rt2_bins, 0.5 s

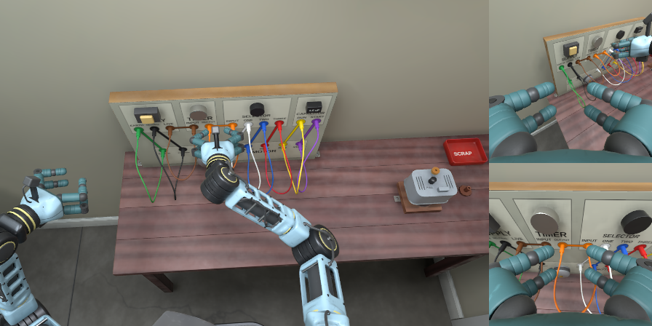R 627 -30 1125, 89 4 -46, 5 -100 0, 38, tips 19 -27 112, 19 27 112, -19 27 112, -19 -27 112. L 473 291 1209, 78 -45 -43, -50 -87 0, 38, tips 19 28 112, 19 -27 112, -19 -27 112, -19 27 112. Base. Camera 86 -75 1996, 46 -3 -89, -6 -100 0

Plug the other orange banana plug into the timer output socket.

0 88 59 162 129 125 160 167 128 128 128 128 128 128 128 128 128 128 128 128 128 128 135 128 127 128 166 128 128 128 128 128 128 128 128 128 128 128 128 128 128 128
